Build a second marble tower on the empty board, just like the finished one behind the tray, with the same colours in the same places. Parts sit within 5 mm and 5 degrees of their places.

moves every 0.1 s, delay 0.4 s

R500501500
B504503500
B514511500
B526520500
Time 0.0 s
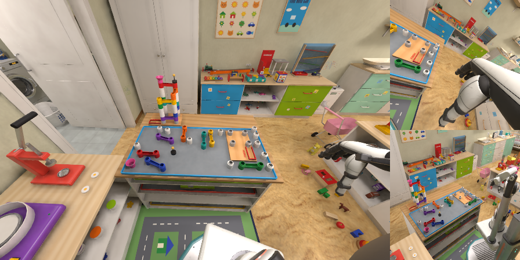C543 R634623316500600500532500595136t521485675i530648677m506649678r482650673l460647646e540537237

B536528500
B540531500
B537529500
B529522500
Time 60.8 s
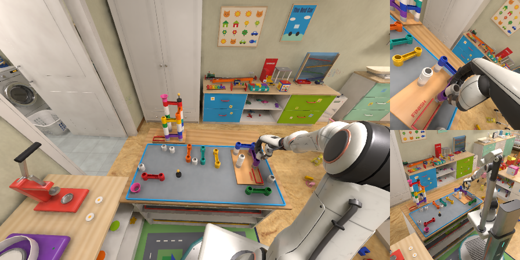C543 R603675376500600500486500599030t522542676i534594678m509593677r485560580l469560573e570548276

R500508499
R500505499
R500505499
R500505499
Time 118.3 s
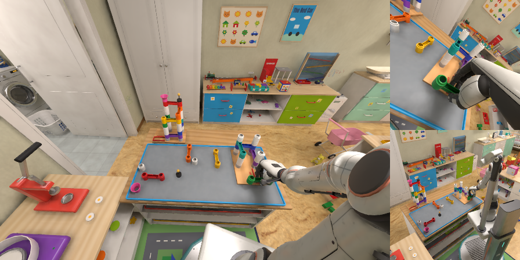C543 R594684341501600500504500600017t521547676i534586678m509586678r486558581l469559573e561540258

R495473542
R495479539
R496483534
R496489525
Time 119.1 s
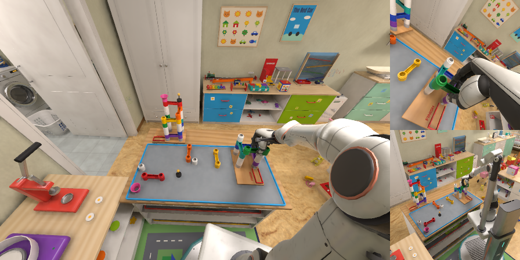C543 R590658373500600499504501600017t521547676i534586678m509586678r486560579l469560572e556540260

hold
hold
hold
hold
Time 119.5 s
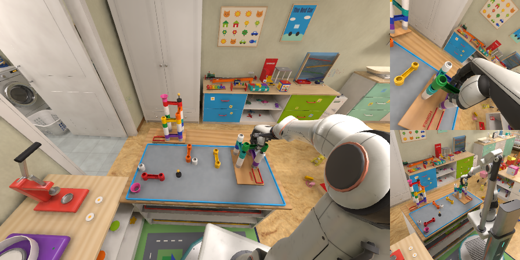C543 R589657377500600499504501600017t521547676i534586678m509586678r486560579l469560572e557541263

R500500498
hold
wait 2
R500505499
R500510499
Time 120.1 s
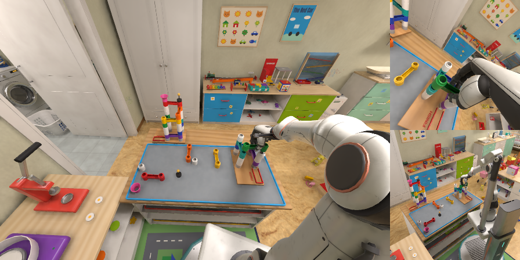C543 R589657377500600500504500600017t521547676i534586678m509586678r486560579l469560572e557541263

R500514499
R501515499
R500512499
R500508499
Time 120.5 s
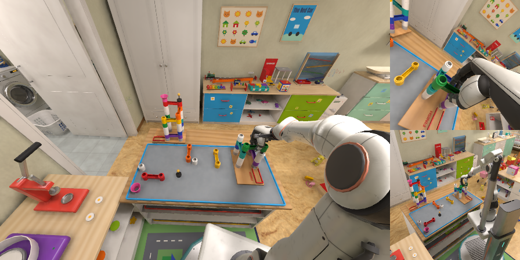C543 R589658376500600500504501600017t521547676i534586678m509586678r486560579l469560572e557541263

R500505499
R500504499
R500504499
R500505499
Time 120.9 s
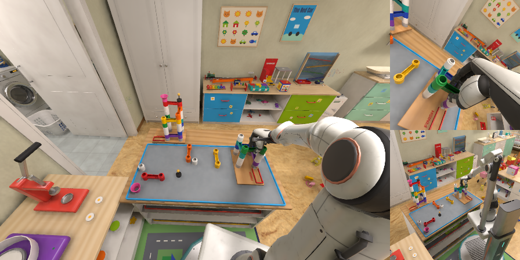C543 R589664377500600499504501600017t521547676i534586678m509586678r486560579l469560572e558542266

R500505499
R500503499
hold
hold
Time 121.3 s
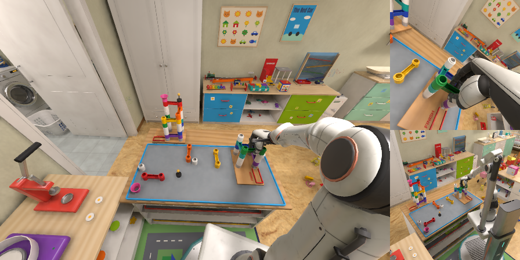C543 R589665377500600500504500600017t521547676i534586678m509586678r486560579l469560572e559542267

Rt501506498i500497499m500498499
R500501498t501500500i500499500m500499500
Rt500499500i500501500m500501500
Rt500499500i500502500m500502500
R500501499t500498500i500503500m500503500
Rt500498500i500503500m500503500
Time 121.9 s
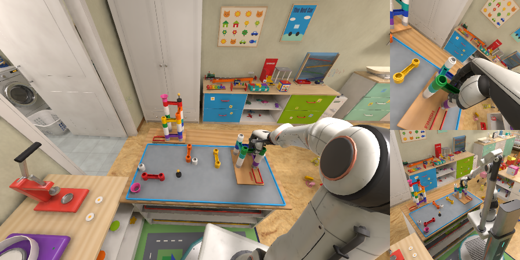C543 R589666377500600500504500600017t521547676i534586678m509586677r486560579l469560572e559542267

R500499499t500494500i500506500m500506500r500500504l501497503
R500497499i500506500r500498505l500498504
R500492499m500504500r500498510l501497508
R499487499r500498508l500499505
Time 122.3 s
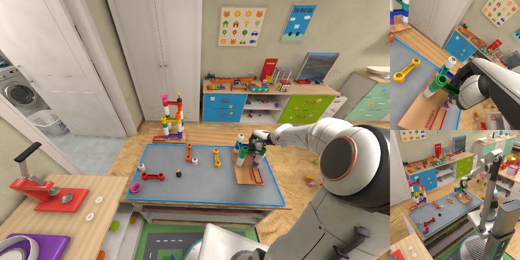C543 R589666376500600500504500600023t521544677i534588678m509588678r486560579l469560572e559542267

R492480500t500494500i500506500m500506500r500500505
R483476501500502500500t500491500i500508500m500509500r500500503l500500502
R469479502500504500500r500500503l501500502
R458488503500504500500l501500502
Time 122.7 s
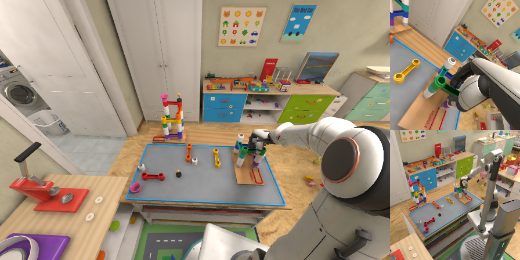C543 R589663376500600500504500600034t521539676i534594678m509594678r486558587l469556578e559542266

R455500504500504500500m500501500r500499502l501500502
R455507504500505500500l500500502
R460513503500505500500
R463515503500504501500l500499502
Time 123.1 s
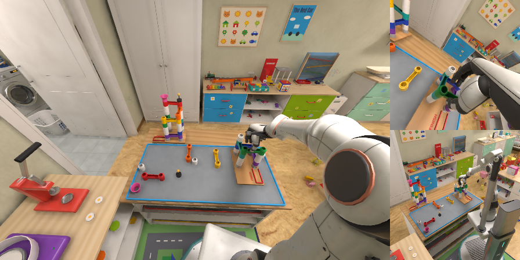C543 R579654378500600500508500600050t521531676i534602678m509603678r486558592l469556582e554540260

R465517502500504501500
R466519502500504500500
R466519503501504500500
R466520503501504501500
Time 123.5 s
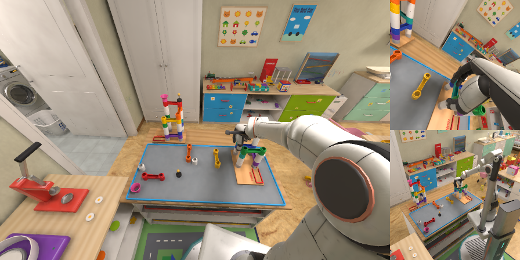C543 R561658379501600500515500599051t521530676i534602678m509603678r486557594l469556584e550539259

R465522503500504501500
R463524503500504500500
R461525503501504500500
R459526503501504501500
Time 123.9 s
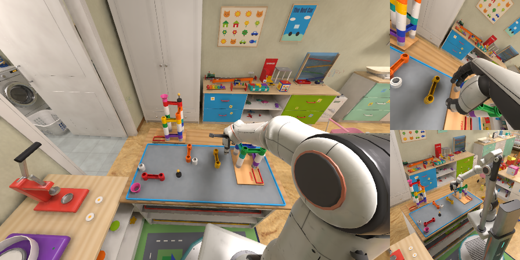C543 R545666381501600500521500598051t521530676i534602678m509603678r486557594l470555585e547540264

R459526503501505501500
R459526503501505501500
R459526502500504500500
R462524502500504500500
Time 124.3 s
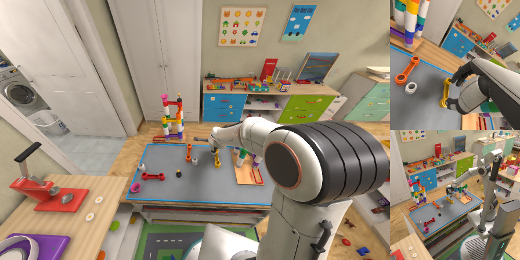C543 R528676382501600499526500596051t521530676i534602678m509603678r486557594l470555585e541544273

R467521502501504501500
R475516502
R482512501500501501500
R489507500500501501500
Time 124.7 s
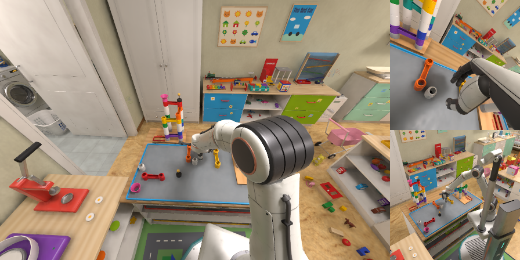C543 R510687384501600499533501594051t521530676i534603678m509603678r486557594l470555585e531550283

R496503499
hold
hold
hold
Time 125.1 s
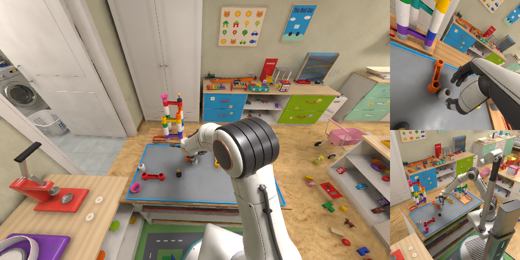C543 R500694385500600499537501593051t521530676i534602678m509603678r486557594l470555585e524555289

hold
R501500499
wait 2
R501507499
R501514499
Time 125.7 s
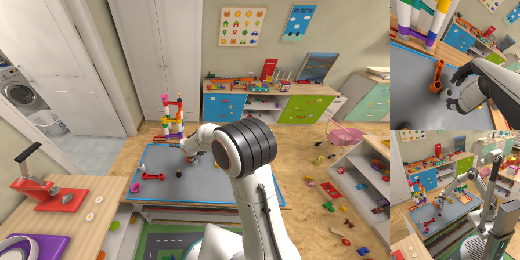C543 R499694385500600500537500593051t521530676i534603678m509603678r486557594l470555585e523556289

R501520499
R501521499501500500500t500503500i500497500m500498500
R502519498t500508500i500492500m500492500
R501513499t500512500i500488500m500489500
R500508499t500506500i500494500m500493500
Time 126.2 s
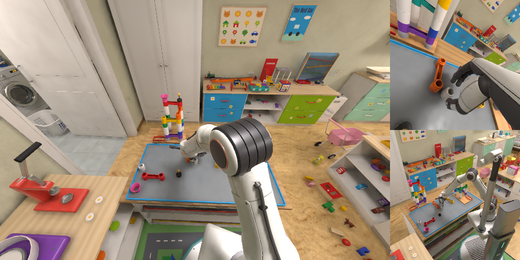C543 R499698385500600499537501593051t521530676i534603678m509603678r486557594l470555585e523557291

R500504499t501503500i499498500m500499500l501500499
Rt501506498i499497499m500499499r500501496l501501497
Rt501505499i499498499r500500496l501501496
Rt500504499i500497499r500500496
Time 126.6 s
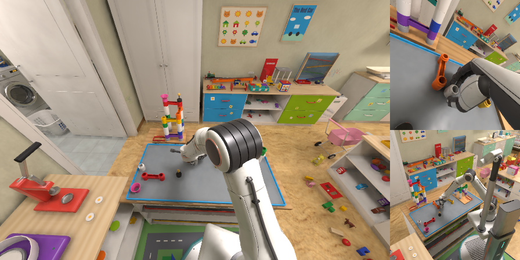C543 R499705385500600500537500593034t521539677i534593678m509594678r486557594l470555585e521561295

Rm500498500r500500496l501501496
Rt500505499i500496499r500500496
Rt500506499i499495499m500497499r499500496l500501497
R501499499r499501496l500501497
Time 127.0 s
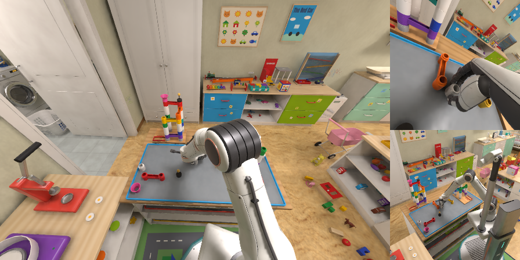C543 R499706385500600500537500593031t522541676i534593678m509594677r486557590l470556581e520561295

R501492499t501507499r500501496l500501497
R503484499500501500500r500501496l500501497
R511478498500502500500r500501497l500501497
R521474497500504500500
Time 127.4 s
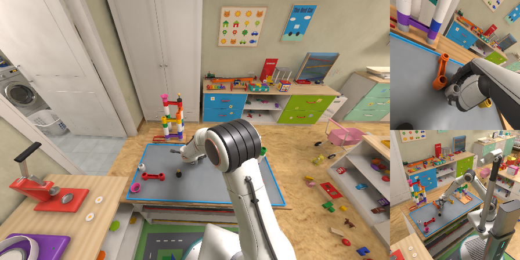C543 R499706385500600500537500593030t521541676i534592678m509593677r486557586l470557578e520561295

R532472495500506500500r499502498l500501498
R538472494499507500500t501509498i500495499m500497499
R541470495499508500500t501510498i499494499m500496499r499502499
R541470495500508499500t501511497r500502499
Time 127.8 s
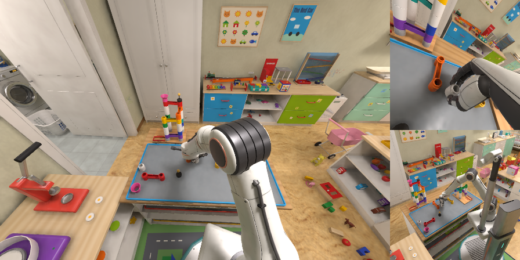C543 R503698385500600500539500592030t521541676i533592678m509593677r486558581l469559574e523558292

R541471494500508499500m499495499
R540471494499508500500t501511497i499493498
R541471494499508500500i499492498
R541471495500508499500
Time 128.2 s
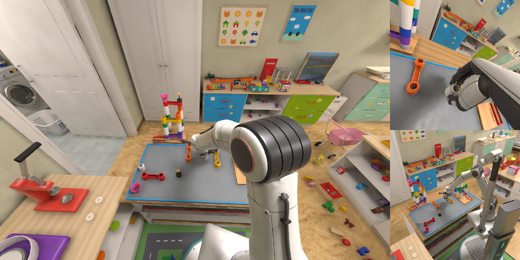C543 R519685383499600500549500587029t521542676i534592678m509592677r485560580l469560572e531550284

R540471495500508499500
R540471495499508499500
R541471495499508499500
R541470495500508499500
